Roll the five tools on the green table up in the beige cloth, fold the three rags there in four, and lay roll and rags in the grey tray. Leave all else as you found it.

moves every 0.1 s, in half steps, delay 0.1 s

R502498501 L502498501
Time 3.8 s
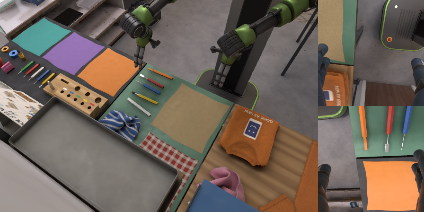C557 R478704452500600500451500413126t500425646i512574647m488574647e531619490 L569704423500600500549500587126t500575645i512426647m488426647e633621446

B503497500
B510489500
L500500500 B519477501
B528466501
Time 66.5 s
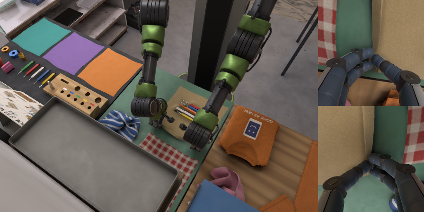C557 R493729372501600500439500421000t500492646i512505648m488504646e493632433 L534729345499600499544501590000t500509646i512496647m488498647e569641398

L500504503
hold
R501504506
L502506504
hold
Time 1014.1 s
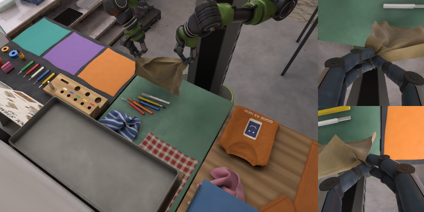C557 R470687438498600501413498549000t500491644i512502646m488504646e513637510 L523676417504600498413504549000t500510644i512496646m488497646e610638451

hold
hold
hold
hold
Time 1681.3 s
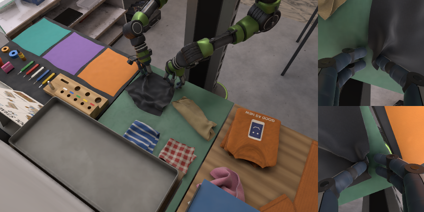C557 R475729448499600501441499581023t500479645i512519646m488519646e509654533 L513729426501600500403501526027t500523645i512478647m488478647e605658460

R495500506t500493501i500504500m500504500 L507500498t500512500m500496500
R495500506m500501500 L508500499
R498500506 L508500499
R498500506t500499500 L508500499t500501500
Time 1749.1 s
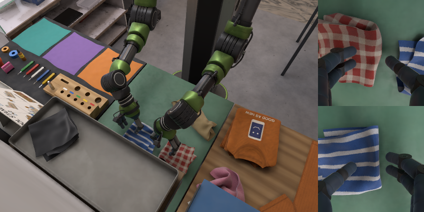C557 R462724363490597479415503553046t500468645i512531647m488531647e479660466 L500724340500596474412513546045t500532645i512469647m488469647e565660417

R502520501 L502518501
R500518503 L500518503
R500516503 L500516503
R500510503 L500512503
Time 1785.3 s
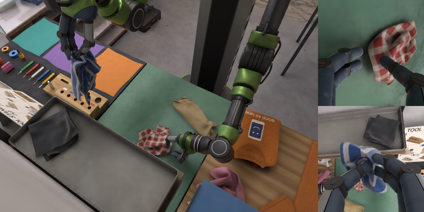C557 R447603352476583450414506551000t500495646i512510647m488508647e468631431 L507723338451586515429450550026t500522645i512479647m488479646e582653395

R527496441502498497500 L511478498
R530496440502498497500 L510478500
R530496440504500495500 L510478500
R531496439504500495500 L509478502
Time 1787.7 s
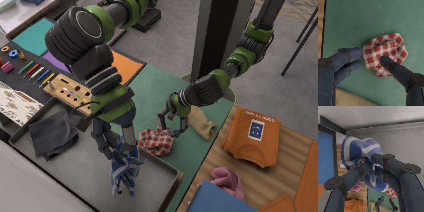C557 R476614293494590457414517548000t500495646i512509647m488508647e485592406 L504694346473590465416496554026t500522645i512479647m488479646e587666422

Rt500508496i500494497m500493497
L500500503
hold
hold
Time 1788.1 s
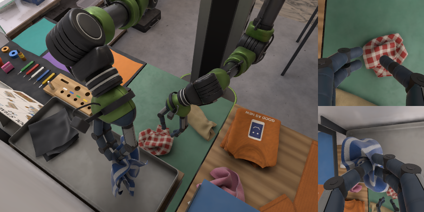C557 R476615293494590457414517548000t500495646i512509647m488508647e485592406 L504694346473590465416496554026t500522645i512479647m488479646e587666422

R500498507 L498500503
L498502503
hold
hold
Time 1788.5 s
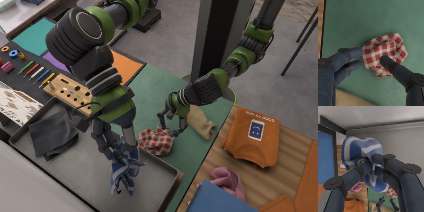C557 R476615293494590457414517548000t500495646i512509647m488508647e485593406 L504695347473590465416496554026t500522645i512479647m488479646e587666422

hold
hold
hold
hold
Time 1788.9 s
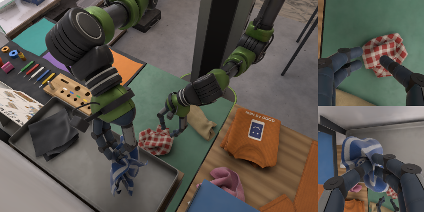C557 R476615293494590457414517548000t500495646i512509647m488508647e484593406 L504695347473590465416496554026t500522645i512479647m488479646e587666422

hold
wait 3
R498490516508500496500
R494482528515500494500
R488476539522500491500
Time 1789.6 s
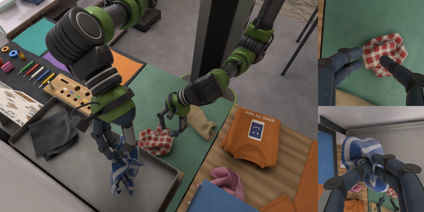C557 R475614294495591459414517548000t500495646i512509647m488508647e484591406 L504695347473590465416496554026t500522645i512479647m488479646e587666422

R487478540523500490500
R487478540523502490500
R487478540523502490500
R488476539522502491500
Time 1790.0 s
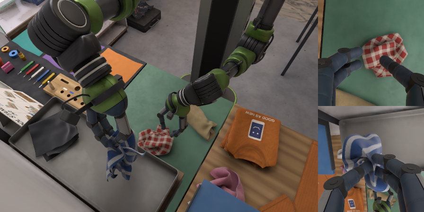C557 R473611300500596471415516551000t500495646i512509647m488508647e481582406 L504695347473590465416496554026t500522645i512479647m488479646e587666422

R489478537519500492500
R493484530
R497492520507500498500
hold
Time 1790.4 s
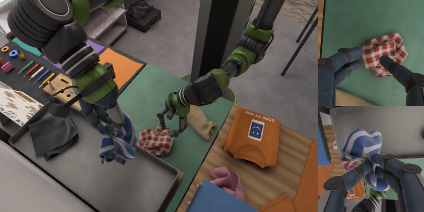C557 R471608305505598481416514553000t500495646i512509647m488508647e479576406 L504695347473590465416496554026t500522645i512479647m488479646e587666422

hold
hold
hold
hold
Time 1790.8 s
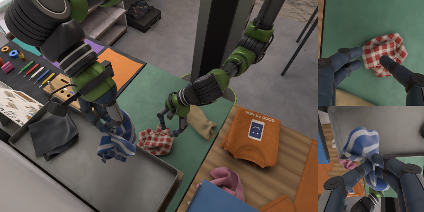C557 R471608306505598482416514553000t500495646i512509647m488508647e479574406 L504695347473590465416496554026t500522645i512479647m488479646e587666422

hold
R504500508
hold
hold
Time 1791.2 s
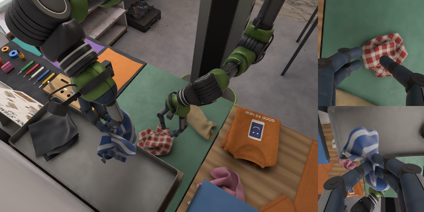C557 R471608306505598482416514553000t500495646i512509647m488508647e479576406 L504695347473590465416496554026t500522645i512479647m488479646e587666422

hold
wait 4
R515502496496500502500
R528508486494500505500
R536514479491500506500
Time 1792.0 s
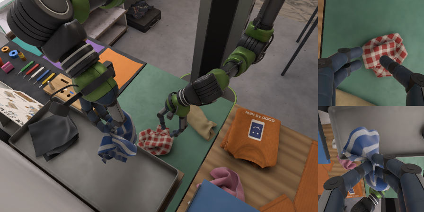C557 R473608305504598481416514553000t500495646i512509647m488508647e481577406 L504695347473590465416496554026t500522645i512479647m488479646e587666422

R531514479491500506500 L502498501
R522518484492500504500
R513520490492500504500
R502526497492500501500
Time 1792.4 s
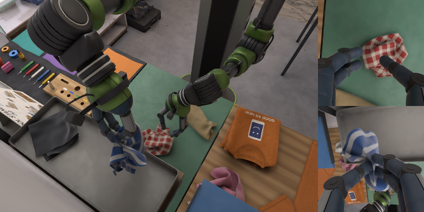C557 R477612300501597476416514552000t500495646i512509647m488508647e484580405 L504695346473590465416496554026t500522645i512479647m488479646e587666422

R493528500491498498500
R485534504494498495500
R479534504495498494500
R476538509495498494500
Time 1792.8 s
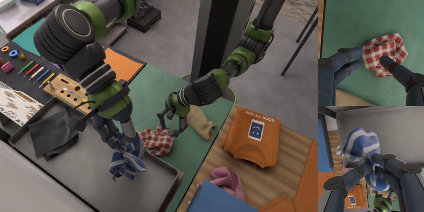C557 R475617300503596472415517551000t500495646i512509647m488508647e482586406 L504695346473590465416496554026t500522645i512479647m488479646e587666422

R473536509494498495500
R473534512494498495500
R472530514492498494500
R470528517493498492500
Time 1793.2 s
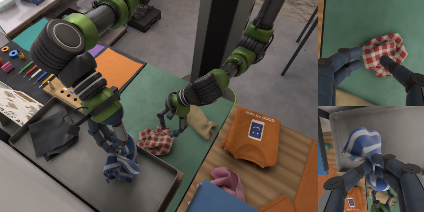C557 R471623301506595469415522549000t500495646i512509647m488508647e479592408 L504695346473590465416496554026t500522645i512479647m488479646e587666422

R467528517493498492500
R467526517495498494500
R463526519494498495500
R464526521494498495500
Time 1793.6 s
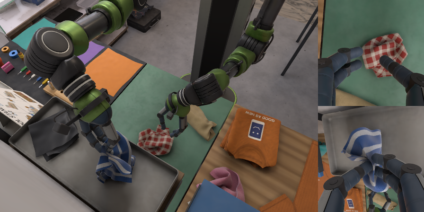C557 R465628303510593465416527547000t500495646i512509647m488508647e475597410 L504695347473590465416496554026t500522645i512479647m488479646e587666422

R464524521492498494500
R464524521492498494500
R466524522492498494500
R464522521492498494500
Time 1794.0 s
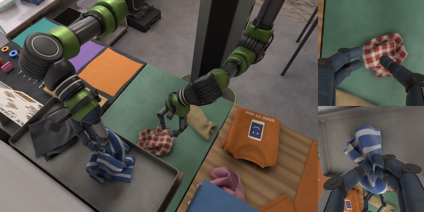C557 R459632305514591462416531545000t500495646i512509647m488508647e472601413 L504695347473590465416496554026t500522645i512479647m488479646e587666422

R467522520492498494500
R466520522490498493500
R467522523492498491500
R465520523492498491500
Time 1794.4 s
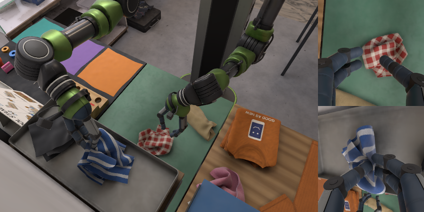C557 R452637309518588457417538542000t500495646i512509647m488508647e467606417 L504695347473590465416496554026t500522645i512479647m488479646e587666422

R465518523492498494500
R465520523490498493500
R466518525488498493500
R465518526489498492500
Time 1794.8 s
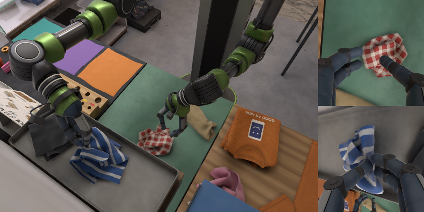C557 R446641312523585452419544538000t500495646i512509647m488508647e463608420 L504695347473590465416496554026t500522645i512479647m488479646e587666422

R464516528488498493500
R464516528489496492500
R467516527489496492500
R480510520492498494500
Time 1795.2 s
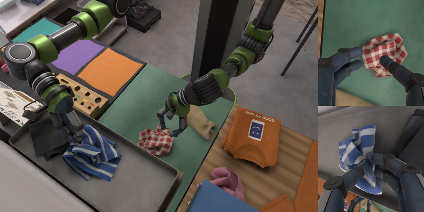C557 R440643315527581448420549534000t500495646i512509647m488508647e459610423 L504695347473590465416496554026t500522645i512479647m488479646e587666422

R490504513
hold
hold
hold
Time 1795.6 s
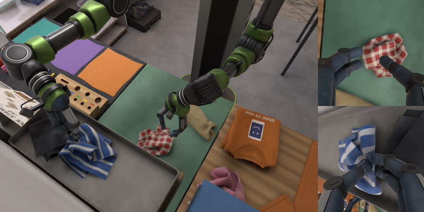C557 R437645317529579446421552533000t500495646i512509647m488508647e457611424 L504695347473590465416496554026t500522645i512479647m488479646e587666422

hold
hold
R504496501
hold
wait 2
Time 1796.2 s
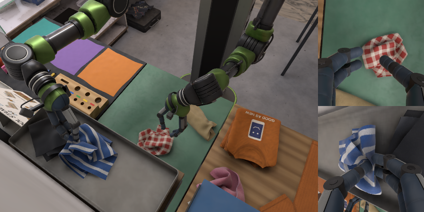C557 R438644317529579446421552533000t500495646i512509647m488508647e457610424 L504695347473590465416496554026t500522645i512479647m488479646e587666422

R503498502
hold
hold
R502498507502504494500
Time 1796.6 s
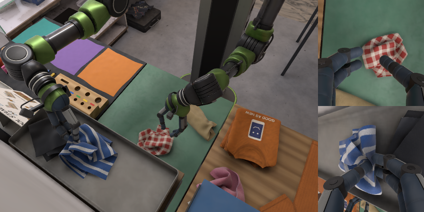C557 R438644317529579446421552533000t500495646i512509647m488508647e457610424 L504695347473590465416496554026t500522645i512479647m488479646e587666422

R502500511506506489500
R499502514508510486500
R498502516510510487500
R498502516511510486500
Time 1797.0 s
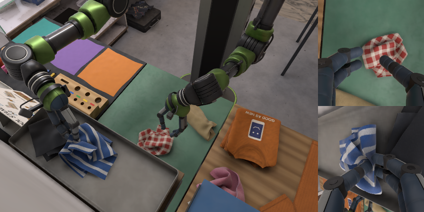C557 R437645318532579447426555538000t500495646i512509647m488508647e457611425 L504695347473590465416496554026t500522645i512479647m488479646e587666422

R499500514510510487500
R502500511506508489500
hold
hold
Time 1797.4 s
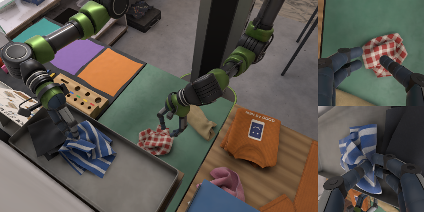C557 R437645320534579449432558544000t500495646i512509647m488508647e457613426 L504695347473590465416496554026t500522645i512479647m488479646e587666422

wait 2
R503496502t500507497i500494498
R504496501t500501498i500499499m500498498
R507494500t500490500i500507500m500507500
R507494500t500484500i500511500m500512500
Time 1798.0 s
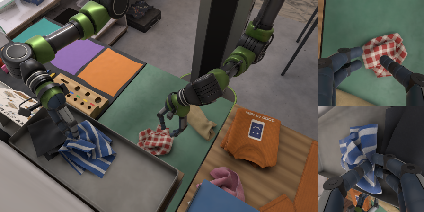C557 R437645319535579449432559544000t500493645i512510646m488509646e457613426 L504695347473590465416496554026t500522645i512479647m488479646e587666422

R507494500t500484500i500511500m500513500
R506494502t500490500
R507494500t500496500m500504500
hold
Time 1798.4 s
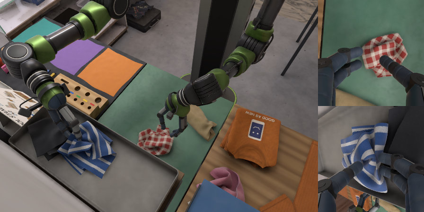C557 R438645319535579449432558544026t500478645i512521646m488521646e457613426 L504695347473590465416496554026t500522645i512479647m488479646e587666422

R507494500
hold
hold
hold
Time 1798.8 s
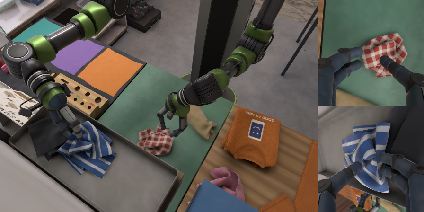C557 R438644319535579449432558544026t500477645i512521646m488521647e457613426 L504695347473590465416496554026t500522645i512479647m488479646e587666422

hold
R492486514501500506500
R482474524501500508500
R477464530500500513500
R483464530500502513500
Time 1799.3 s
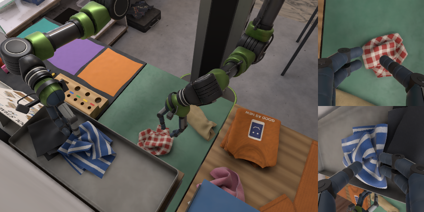C557 R435641321531580449430555545026t500477645i512521646m488521647e457615427 L504695347473590465416496554026t500522645i512479647m488479646e587666422

R491464526502502514500
R496464519502502514500
R505462514503500520500
R513462510503500525500
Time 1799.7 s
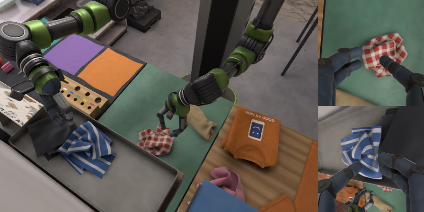C557 R434635325524583450425549546026t500477645i512521646m488521647e458618429 L504695347473590465416496554026t500522645i512479647m488479646e587666422

R521460506504500531500
R526460502506502532500
R531460499507502533500
R536460495507502533500
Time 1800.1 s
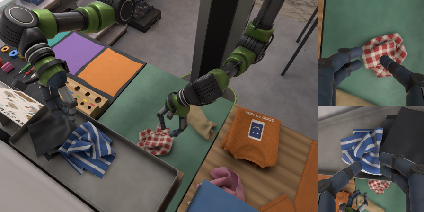C557 R436629325509587452419535547026t500477645i512521646m488521647e461620428 L504695347473590465416496554026t500522645i512479647m488479646e587666422

R543458490506500532500
R547460488505500529500
R534472491504500521500
hold
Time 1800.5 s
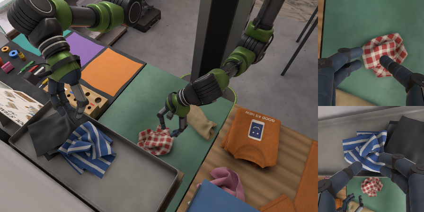C557 R443623324493589455414517548027t500477645i512521646m488521647e467620423 L504695347473590465416496554026t500522645i512479647m488479646e587666422

R504494501
hold
hold
hold
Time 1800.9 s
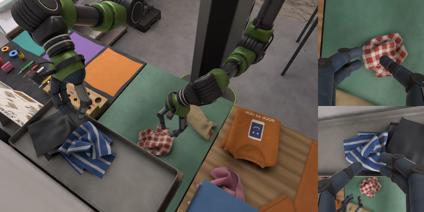C557 R444622323490589456414515549027t500477645i512521646m488521647e469619422 L504695347473590465416496554026t500522645i512479647m488479646e587666422

hold
R503500502
R502500501
R502500501
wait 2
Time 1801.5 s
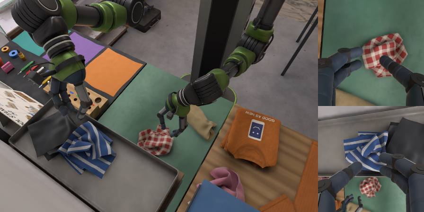C557 R444622323490589456414515549027t500477645i512521646m488521647e469619422 L504695347473590465416496554026t500522645i512479647m488479646e587666422

R507500538499500502500t500497500i500503500m500503500
R510500573499500504500
R511504601498500506500t500498500
R512506604498498506500
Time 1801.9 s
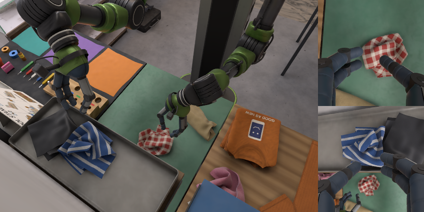C557 R445622330489589455414514549031t500475645i512523647m488523647e469623425 L504695346473590465416496554026t500522645i512479647m488479646e587666422

R512510600498498506500
R514512591498498506500
R514514581
R516516572499500504500
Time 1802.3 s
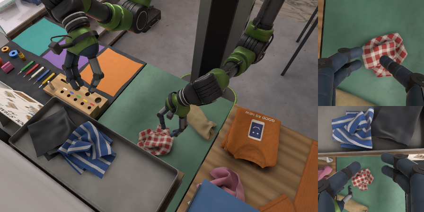C557 R447624348486587453413511547032t500475645i512524647m488524647e471638436 L504695347473590465416496554026t500522645i512479647m488479646e587666422

R517524563502498501500
R518534556504496498500
R517548550506496495500
R515562546508496493500
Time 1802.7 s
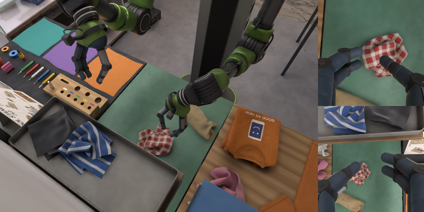C557 R449629357486588454412511546032t500475645i512524647m488524647e473643441 L504695347473590465416496554026t500522645i512479647m488479646e587666422

R517576543506496492500
R517586540506496492500
R517594538505496494500
R513596535505496494500
